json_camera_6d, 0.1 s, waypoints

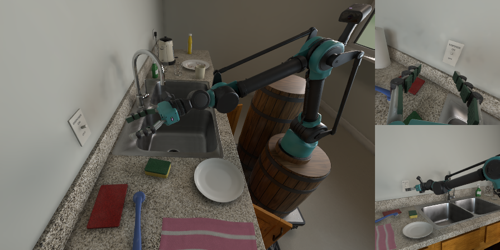R -192 7 578, -91 39 -16, -39 -60 70, 84. Camera 1519, 4 -77 -64
{"arm": {"position": [-0.192, 0.007, 0.578], "rotation": [-0.176, -0.694, -0.699, -0.387, -0.604, 0.697], "gripper": 0.084}}

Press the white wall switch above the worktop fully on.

{"arm": {"position": [-0.175, 0.006, 0.577], "rotation": [-0.195, -0.687, -0.700, -0.386, -0.603, 0.699], "gripper": 0.116}}
